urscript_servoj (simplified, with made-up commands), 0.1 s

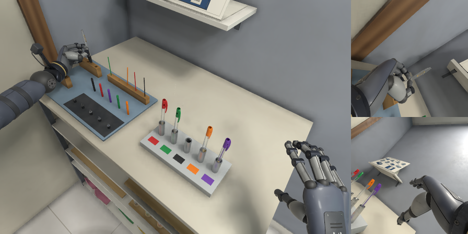R joints 10 60 -38 94 26 37 29, 542 -253 181, 68 60 -42, 32 28 91, 96, tips 15 -12 123, 21 106 124, 4 106 125, -13 107 122, -28 104 102. L joints 6 20 17 74 25 5 85, 618 510 124, 97 -26 3, -26 -96 3, 0, tips 18 -37 106, 19 -53 107, 7 -45 64, -10 -42 57, -21 -41 52. Torso joints 816. Base. Camera 214 -182 553, 58 38 -72, 61 -79 8
right: servoj([0.1751, 1.0556, -0.6596, 1.6418, 0.4526, 0.6527, 0.5145])
right: rq_move(0)
right: set_thumb([0.015, -0.012, 0.123])
right: set_index([0.021, 0.106, 0.124])
right: set_middle([0.004, 0.106, 0.125])
right: set_ring([-0.013, 0.107, 0.122])
right: set_little([-0.028, 0.104, 0.102])
left: servoj([0.0961, 0.3455, 0.2988, 1.2854, 0.4390, 0.0870, 1.4762])
left: rq_move(255)
left: set_thumb([0.018, -0.037, 0.106])
left: set_index([0.019, -0.053, 0.107])
left: set_middle([0.007, -0.045, 0.064])
left: set_ring([-0.010, -0.042, 0.057])
left: set_little([-0.021, -0.041, 0.052])
set_torso([0.816])
set_base([0.000, 0.000, 0.0000])

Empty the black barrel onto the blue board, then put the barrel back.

left: servoj([0.0898, 0.3502, 0.2897, 1.2797, 0.4533, 0.1264, 1.4940])
left: set_thumb([0.018, -0.040, 0.104])
left: set_index([0.020, -0.050, 0.106])
left: set_middle([0.007, -0.045, 0.065])
left: set_little([-0.021, -0.040, 0.053])
set_base([0.000, 0.000, 0.0001])
